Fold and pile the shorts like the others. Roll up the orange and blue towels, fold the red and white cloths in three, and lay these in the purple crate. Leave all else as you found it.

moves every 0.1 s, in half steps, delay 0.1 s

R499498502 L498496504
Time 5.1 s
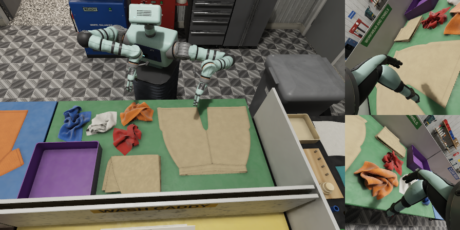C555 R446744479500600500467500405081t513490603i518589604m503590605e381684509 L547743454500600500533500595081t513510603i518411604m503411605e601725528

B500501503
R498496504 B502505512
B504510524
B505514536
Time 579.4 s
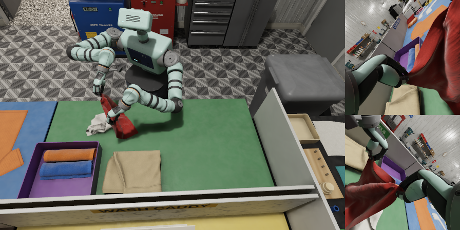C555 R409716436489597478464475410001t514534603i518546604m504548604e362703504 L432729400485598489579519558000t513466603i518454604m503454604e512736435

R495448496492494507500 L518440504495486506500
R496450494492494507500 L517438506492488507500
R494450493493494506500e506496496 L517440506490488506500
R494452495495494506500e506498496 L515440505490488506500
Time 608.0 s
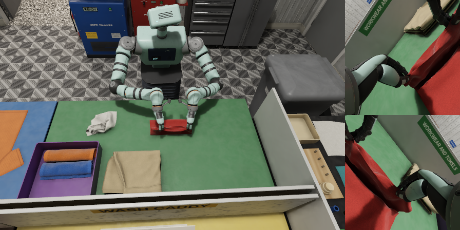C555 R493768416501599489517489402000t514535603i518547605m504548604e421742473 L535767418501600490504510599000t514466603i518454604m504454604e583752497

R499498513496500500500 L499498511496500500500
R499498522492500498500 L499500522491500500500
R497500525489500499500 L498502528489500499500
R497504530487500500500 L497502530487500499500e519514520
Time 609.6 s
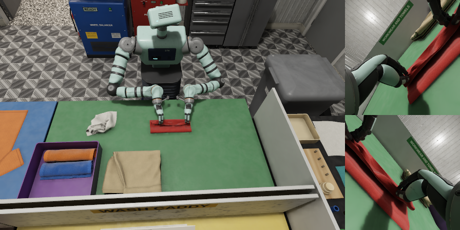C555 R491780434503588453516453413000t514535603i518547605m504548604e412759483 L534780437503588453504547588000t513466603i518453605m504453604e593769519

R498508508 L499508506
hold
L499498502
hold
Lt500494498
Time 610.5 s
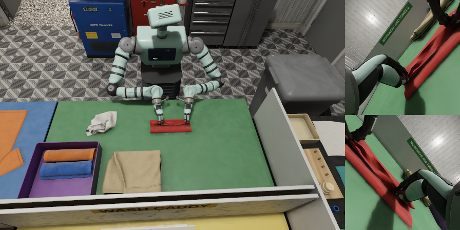C555 R491782436504588452517453414003t514533603i518548605m504549605e411761484 L534782438504588453506547588002t513467603i518452605m504452605e594770521

R498492508502500501500t499490501i500508501m500506501 L498492508500502500500t500510501i500492501m500492501
R498490508496500500500t500497500i500502500m500501500 L498492510496502498500t500504500i500497500m500497500
R499492511494500499500t500493500i500506500m500506500 L498492510496500500500t500508500i500493500m500493500
R498492510496500500500t500499500i500501500m500501500e499496497 L500490509496500500500t500501500i500499500m500499500
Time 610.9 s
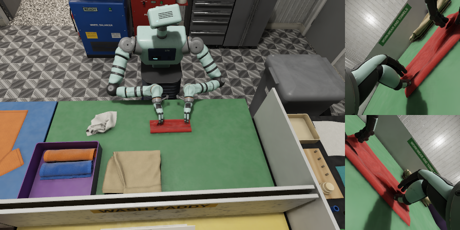C555 R491781437503588453518453414018t513524605i518555606m504554606e411761484 L533781440503588453507547588018t513476604i518445605m503445605e594770522

R498492508496500500500t500494500i500506500m500506500 L500490509496500500500t500506500i500494500m500494500
R500490509t500498500i500501500m500501500 L498490510t500502500i500498500m500498500
R499484513504500500500t500493500i500506500m500506500 L498484510504498500500t500507500i500493500m500493500
R498480514511500501500t500499500i500501500m500501500 L499478513512500499500t500502500i500498500m500498500
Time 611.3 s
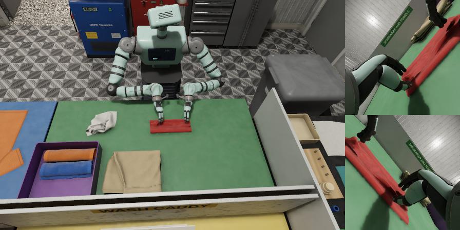C555 R491779439503587451518451415026t513520605i518559606m504559605e410761484 L533779442503587451506549587028t512481604i518440605m503440605e594770523

R498478514513500500500t500494500i500506500m500506500 L498476514513500500500t500506500i500494500m500494500e501486483
R499478513513500500500t500494500i500506500m500506500 L498480514513500501500e501488485
R500484509508500502500t500495500 L499486511
L500494504503500499500
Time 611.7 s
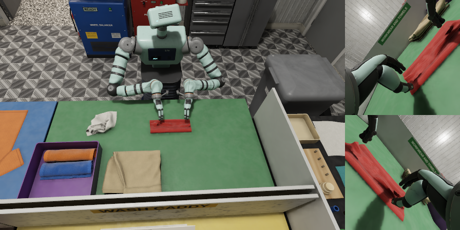C555 R491775442503591459518459411039t512514605i518565606m503565606e411761484 L533775444503591459506541591040t512487605i518434605m503434605e594768520

hold
hold
hold
R494496489507500499500i500499500m500499500 L497496488508500502500
R493496472515500501500t500501500m500498500 L495496473517500501500t501499500i500501500m500501500
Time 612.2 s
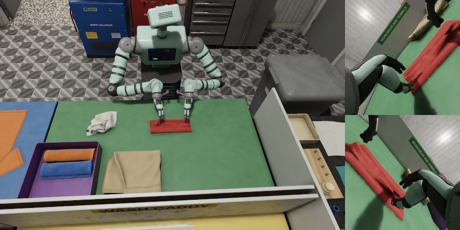C555 R491775442503591459518460410042t512512605i518567606m503567606e412761484 L533775445503591459506540591041t512487604i518434605m503433605e594768520

R493498459522500501500 L492496461522500501500
R491498454526500501500i500499500 L491496454524500500500t500498500i500502500m500502500
R488496450528500502500t501505499i500496499m500498499e504462478 L491496449526500501500t500495500i500502500
R489496448528500502500t500502500i500498500m500498500 L492496447528500502500t500498500i500502500m500502500
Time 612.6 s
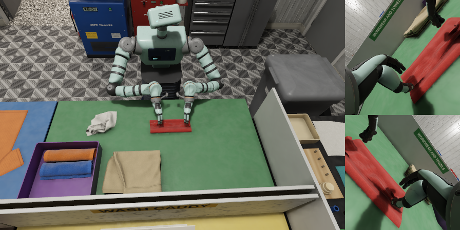C555 R489776434502597474519474405040t512513605i518566606m503565606e412756481 L532776437502597474506525597039t513486604i518435605m503435605e589765511

R490496451528500502500t500504500i500497500m500498500 L493494450528500502500t500497500i500503500
R491496454526500501500t500500501i500499500 L493494455526500501500t500501500i500501500
R493494459522500499500 L492496461522500501500m500501500
R493498468518500500500t500500499i500499500 L495498469519500502500t500499500i500501500m500502500
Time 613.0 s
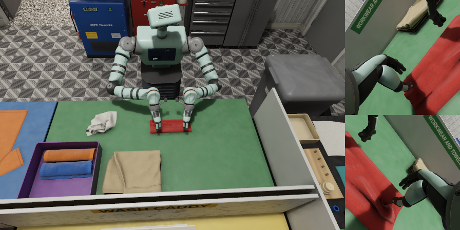C555 R487776424500600493519493402034t513516604i518563606m504563605e415749476 L530776427501600493506507600034t513483605i518437605m503436605e582758500

R495512482515500501500t500501500m500499500 L498510481515500501500t500496500i500503500
R499524493513500501500t500502500i500498500m500497500 L500524491511500501500t500498500i500502500m500502500
R500530496513500501500t500504500i500498500m500499500 L500530496511500501500t500497500i500502500
R500528496511500501500t500502500i500498500m500498500 L502528496511500501500t500493498i500505499m500503499
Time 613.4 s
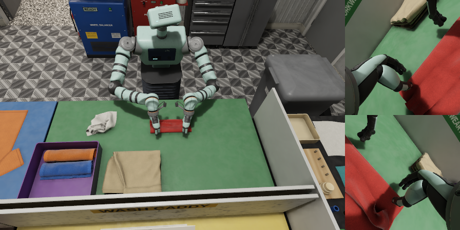C555 R486779418500600509519509402032t513517605i518561605m504562605e419747475 L529779421500600508506492599030t513482605i518439605m503438605e577755495

R500520500t500504499i500497499 L500520500t500498500i500501500m500501500
R498512504496500500500t500501500i500499500m500498500 L498510504496500500500t500495499i500503499m500502499
R500506504489500499500t500504500i500498500 L498506504491500500500t500502501i500499501m500501501
R500504504489500499500t500501500m500497500 L500504504492500498500t500501500i500501500m500502500
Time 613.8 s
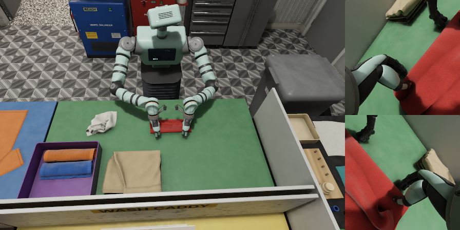C555 R486784417499599512519512403026t513520604i518559605m504560605e420748476 L530784420499599512506488599024t513478604i518442605m503440605e576756495

R500502504t500503500i500498500m500498500 L499502506t500499500m500501500
R497500505502500501500t500507498i500495499m500497499 Lt500493499i500504499m500502499
R497500505504500500500t500510498i500493499m500497499 L500500504502500501500t501490498i500506499m500502499
R500500504504500500500t500506498i500496499 L500500504504500500500t501495499i500504500
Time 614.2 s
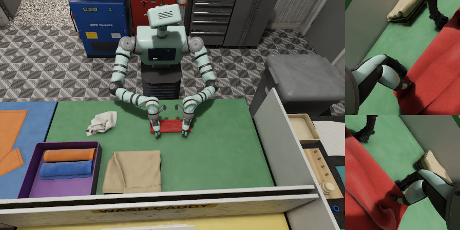C555 R486785418499600508519508402020t513524604i518556605m504557605e419750476 L529785421500600508506492599021t513476604i518443605m504442605e577758496

R499498506504500500500t500505499i500497499m500497500 L499500506504500500500t501495499i500504500m500502500
R499498506504500500500t501505499i500497499m500497500 L499498506504500500500t500499500i500501500
R499498506504500500500 L499500506506500501500t500496499i500503499m500502500
R500498504506500501500i500497500m500498500 L499500506506500501500t500495499i500503499m500503500
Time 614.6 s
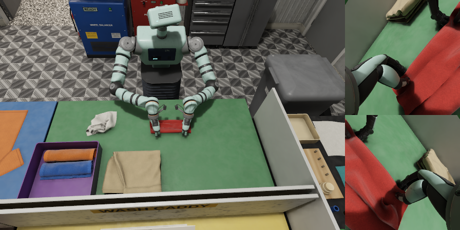C555 R486785419499599511519511402008t513531602i518551604m504553604e419750476 L529785422499599511506489599011t514470603i518448604m504445604e577757496

R500498504506500501500t500503500i500497500 L499498506507500499500
R499498506506500501500m500499500 L499498506507500499500i500503499
R497498505509500500500t500503499i500497499m500498500 L500498504508500502500t500497499m500501500
R498498504509500500500t500503499 L500498504508500502500t500497499m500501500
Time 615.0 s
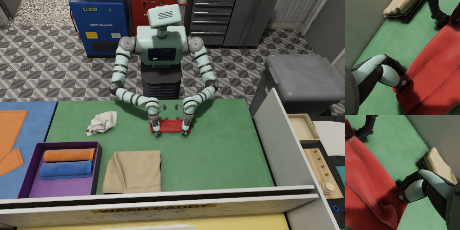C555 R486785420499599516519516403003t514534602i518549604m504551604e420749476 L529785423500599516506484599005t513467602i518450604m504448604e576756495

R498498504509500500500m500498500 L498498504509500500500i500503500
R500496504509500500500 L498498504511500501500
R500496504511500501500 L500498504513500501500t500496499m500501500
R501498503513500501500t500503499i499497500 L500498504511500501500i499503499
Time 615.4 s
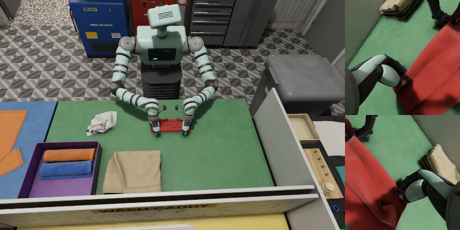C555 R486785420499597523519523404001t514535602i518548603m504549604e421748475 L529785423499597523506477597004t513467602i518451604m504449604e574755494

R499498502 L501498503507500499500m500501500
Rm500499500
Ri500497499 Li500503499
Rt500504499
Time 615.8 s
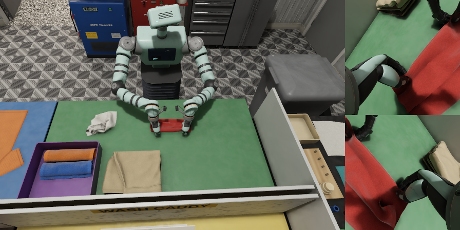C555 R486785421498596528519528406000t514535602i517547604m504548604e423747474 L529785423499596529506471596004t513467603i517451604m504450604e573753492

Lm500501500
Rm500499500
Ri500497499
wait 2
Ri500496499m500499500
hold
Rt500505499
Rm500499500
hold
Ri500496499m500498500
Rt500506498i500495498
R501496503m500498499
R499490502502500501500m500498499 L498490504502500501500
R498482504504500500500 L498482504504500502500
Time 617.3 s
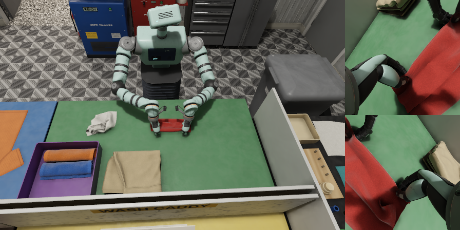C555 R486785421498596529519528406000t514535603i518547604m504547604e423747474 L529785423499596529506471596003t513467603i517451604m504450604e573753492

R497474505504500500500 L500474504504500500500t501495499
R497470507504500500500 L499468506504500500500
R497466507504500500500 L498466508504500500500i500504499
R498464508504500500500 L500466509504500500500m500501500
